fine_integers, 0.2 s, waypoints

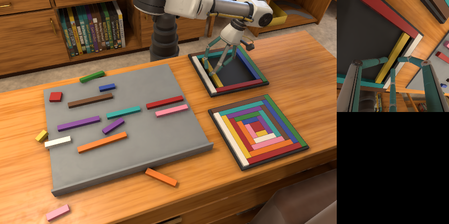R 425 51 30, -1 -32 -95, -3 -95 32, 33, tips 0 -23 200, 20 11 200, -20 12 200. Base. Camera 1135 -414 776, -58 24 -78, 33 94 4
42502,5063,2985,28119,-468,-96,3333,0,-2319,19984,2010,1150,19974,-1969,1160,19969,0,0,0

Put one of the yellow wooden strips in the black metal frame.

42526,3651,3007,27961,-495,-56,3344,0,-2296,19979,1994,1131,19973,-1953,1163,19973,0,-4,3
